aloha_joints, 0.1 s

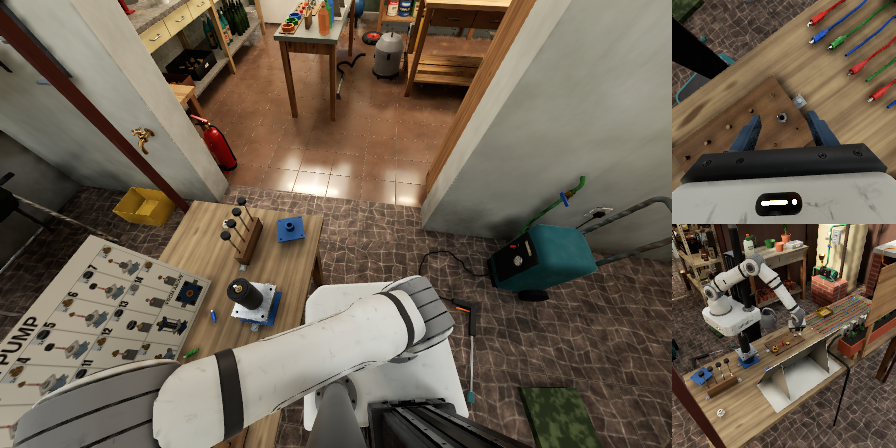R joints -109 54 89 30 54 41, -207 489 75, -32 -34 -89, -73 69 0, 67. Torso joints 532. Base. Camera -9 147 788, 52 -3 -85, -5 -100 0
[-1.906, 0.942, 1.560, 0.527, 0.947, 0.717, 0.61, 0.532, 0.000, 0.000, 0.000]

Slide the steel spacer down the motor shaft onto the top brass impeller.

[-1.909, 0.950, 1.566, 0.533, 0.934, 0.709, 0.27, 0.532, 0.000, 0.000, 0.000]
